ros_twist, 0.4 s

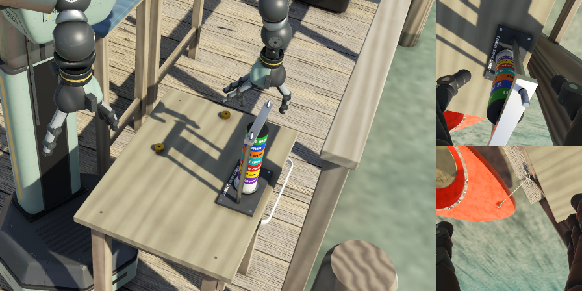R 497 -244 433, 0 0 -100, 0 100 0, 126, tips 0 -75 145, 23 74 147, 0 74 147, -23 74 147. L 539 305 259, -1 2 -100, 78 62 1, 91, tips 0 58 145, 23 -102 129, 0 -51 147, -23 -103 129. Base. Camera 1297 -751 1334, -46 55 -70, 69 72 11

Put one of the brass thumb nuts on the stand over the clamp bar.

right_twist: {linear: {x: 0.000, y: 0.000, z: 0.000}, angular: {x: 0.00, y: 0.00, z: 0.00}}
right_gripper: {position: 0.126}
right_thumb: {thumb_x: 0.000, thumb_y: 0.000, thumb_z: 0.000}
right_index: {index_x: 0.000, index_y: 0.000, index_z: 0.000}
right_middle: {middle_x: 0.000, middle_y: 0.000, middle_z: 0.000}
right_ring: {ring_x: 0.000, ring_y: 0.000, ring_z: 0.000}
left_twist: {linear: {x: -0.136, y: 0.092, z: -0.129}, angular: {x: -0.03, y: -0.03, z: 0.68}}
left_gripper: {position: 0.065}
left_thumb: {thumb_x: 0.000, thumb_y: -0.023, thumb_z: 0.001}
left_index: {index_x: 0.000, index_y: 0.000, index_z: 0.000}
left_middle: {middle_x: 0.000, middle_y: 0.026, middle_z: 0.000}
left_ring: {ring_x: 0.000, ring_y: 0.000, ring_z: 0.000}
cmd_vel: {linear: {x: 0.000, y: 0.000}, angular: {z: 0.000}}
